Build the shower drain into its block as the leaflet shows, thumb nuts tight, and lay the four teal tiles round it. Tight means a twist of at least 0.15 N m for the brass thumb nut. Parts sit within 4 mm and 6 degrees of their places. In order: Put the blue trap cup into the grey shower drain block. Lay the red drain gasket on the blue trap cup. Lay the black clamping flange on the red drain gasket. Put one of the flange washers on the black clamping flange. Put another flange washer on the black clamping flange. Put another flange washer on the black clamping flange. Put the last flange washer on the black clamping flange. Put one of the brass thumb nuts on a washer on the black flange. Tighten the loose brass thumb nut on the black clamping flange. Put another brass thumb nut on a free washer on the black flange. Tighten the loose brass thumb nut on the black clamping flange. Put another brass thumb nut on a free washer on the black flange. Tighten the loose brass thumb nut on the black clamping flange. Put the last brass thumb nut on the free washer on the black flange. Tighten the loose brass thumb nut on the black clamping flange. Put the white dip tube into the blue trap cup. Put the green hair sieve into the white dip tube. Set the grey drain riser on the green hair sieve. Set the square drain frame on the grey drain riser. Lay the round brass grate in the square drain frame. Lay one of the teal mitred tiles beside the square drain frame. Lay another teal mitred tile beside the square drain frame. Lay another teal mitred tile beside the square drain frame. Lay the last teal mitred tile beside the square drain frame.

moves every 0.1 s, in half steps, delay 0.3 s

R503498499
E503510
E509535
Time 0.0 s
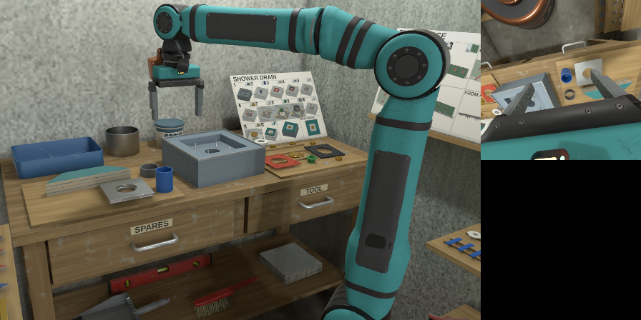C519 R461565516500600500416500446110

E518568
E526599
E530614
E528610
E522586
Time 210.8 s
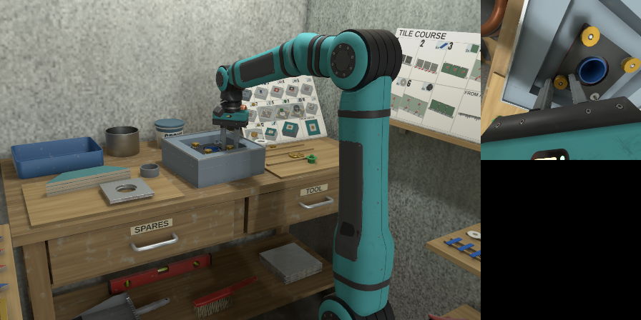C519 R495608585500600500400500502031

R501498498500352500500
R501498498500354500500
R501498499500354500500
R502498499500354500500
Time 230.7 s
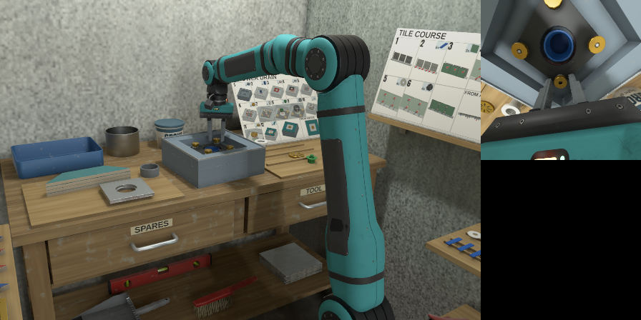C519 R482606602500600500402500482031

R501498498500354500500
R501498499500354500500
R502498499500354500500
R502498499500354500500
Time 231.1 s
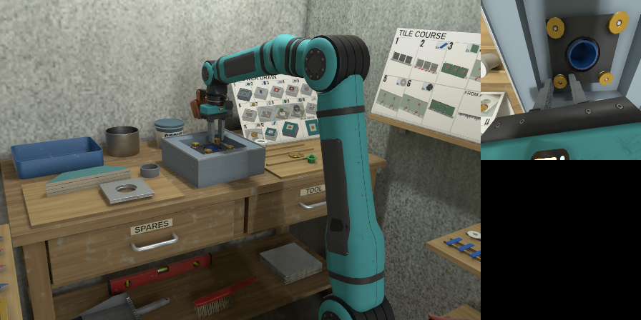C519 R482607601501600500443500418031

R502498500498354500500
R500498498498354500500
R500500498500354500500
R501500498500352500500
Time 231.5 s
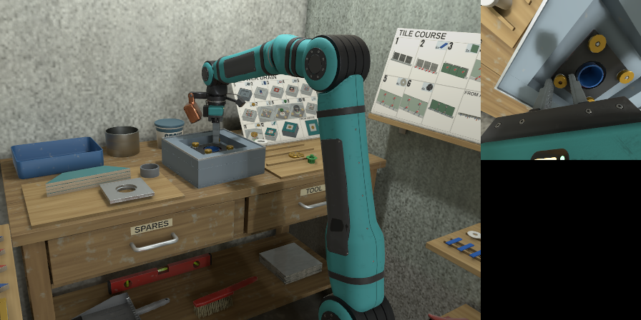C519 R482607601501600500518500402031

R501500498500352500500
R501498499500354500500
R500498500500362500500
R500498500500398500500
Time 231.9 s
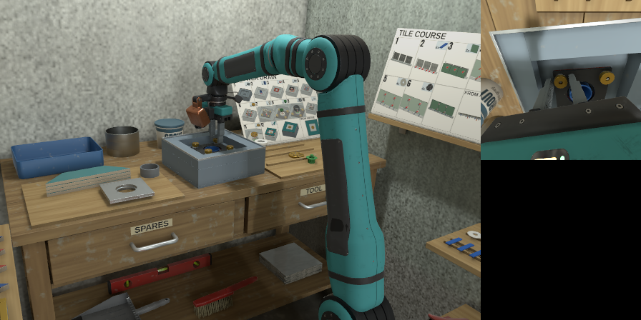C519 R482607601500600501576500436031

R500498500500440500500
hold
R502498498500492500482
hold
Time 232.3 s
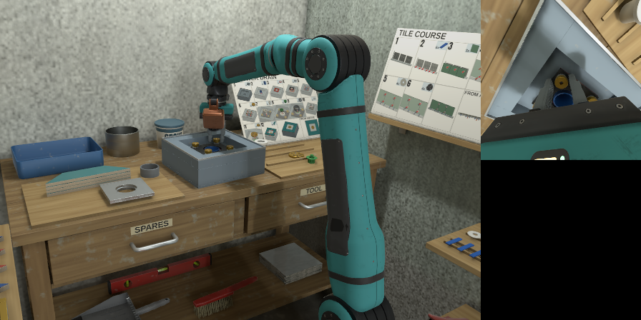C519 R482607602500600500600500498031

hold
hold
R500498498500506500500
R500498498500544500500
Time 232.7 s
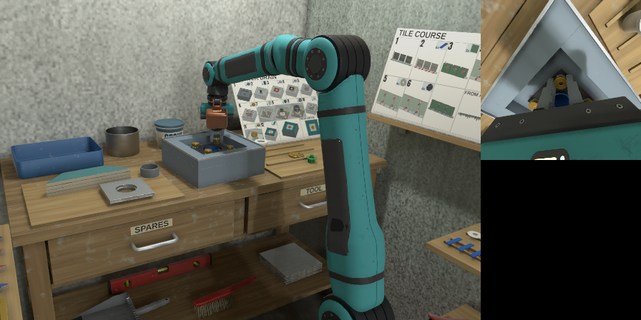C519 R482607602500600500600500505022

R500498498500586500500
R500498498500622500500
R500498498500638500500
R499498498500644500500
R499498498500644500500
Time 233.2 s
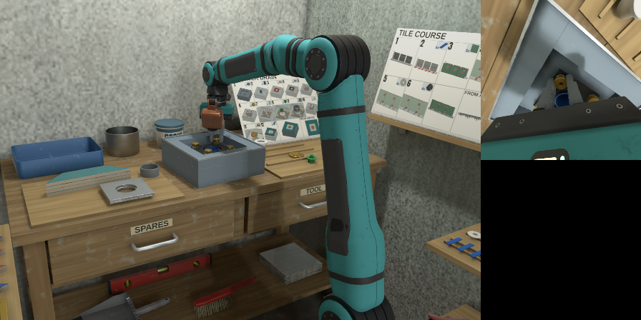C519 R482607602500600500596500471022

R499498498500646500500
R500498497502646501500
R499498497502646501500
R499498497501646503500
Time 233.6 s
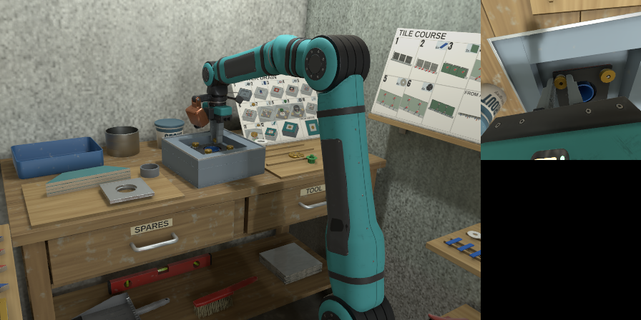C519 R482607602501600500549500413022

R498498498500646502500
R500498498500646502500
R499498498500648500500
R499498498501648502500
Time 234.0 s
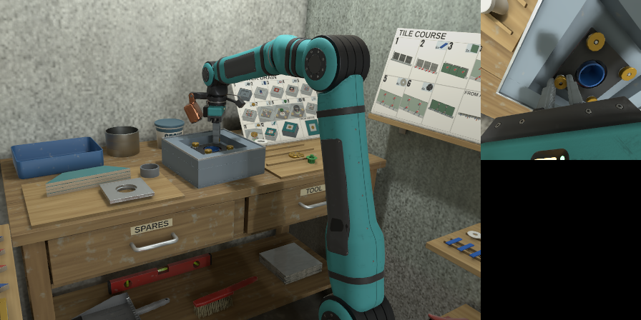C519 R482607602500600500473500404022

R499498498501648502500
R500498497502646501500
R499498497500646500500
R499498497500646500500
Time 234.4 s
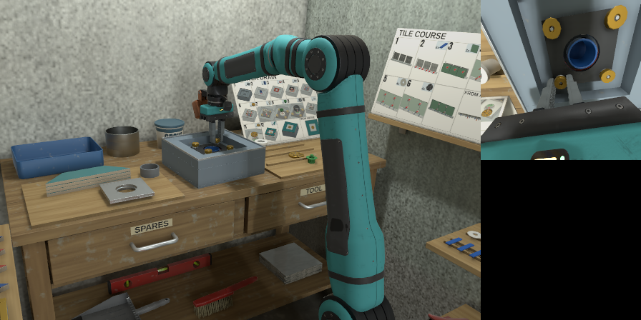C519 R482607602500600500412500452022

R498498498500646500500
R500498498500646500500
R499498498500646500500
R499498498500646500500
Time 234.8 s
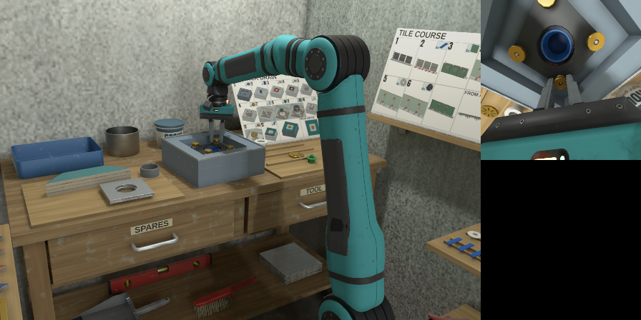C519 R482607602500600500402500518022

R499498498500648500500
R500498497500648500500
R499498497500648500500
R499498497500646500500
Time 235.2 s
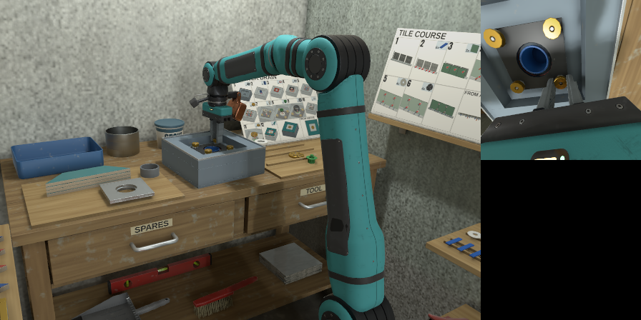C519 R482607602500600500443500582022

R498498498500646500500
R500498498500638500500
R499498498500602500500
R499498498500560500500
